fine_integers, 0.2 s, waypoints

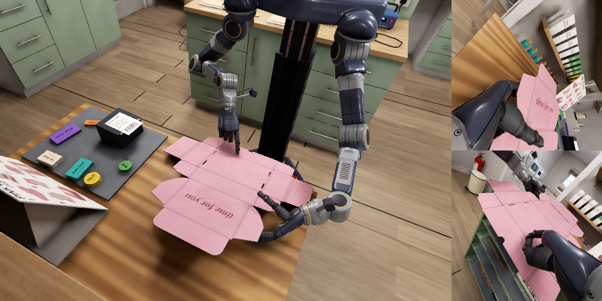R 375 -78 855, 16 11 -98, 85 50 19, 0, tips 33 79 95, 28 106 123, 6 40 64, -10 38 59, -22 37 55. L 676 121 937, 0 -100 0, -91 0 41, 96, tips 15 13 123, 21 -106 124, 4 -106 125, -12 -106 122, -27 -103 103. Base. Camera 1065 196 1609, -62 -27 -73, -44 90 4
37515,-7816,85537,15111,26440,2685,0,3287,7854,9461,2824,10629,12252,551,4005,6425,-973,3790,5895,-2205,3736,5461,67587,12115,93671,13778,-8940,8943,9600,1536,1258,12279,2111,-10559,12411,409,-10625,12526,-1240,-10642,12174,-2748,-10260,10318,0,0,0

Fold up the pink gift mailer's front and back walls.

39583,-6459,87102,17084,25631,3276,0,3282,7852,9472,2824,10929,12152,549,4002,6446,-973,3727,5937,-2127,3746,5540,67578,12137,93721,13770,-8945,8951,9600,1530,1270,12275,2151,-10603,12409,417,-10623,12493,-1247,-10660,12170,-2851,-10405,10256,12,1,0
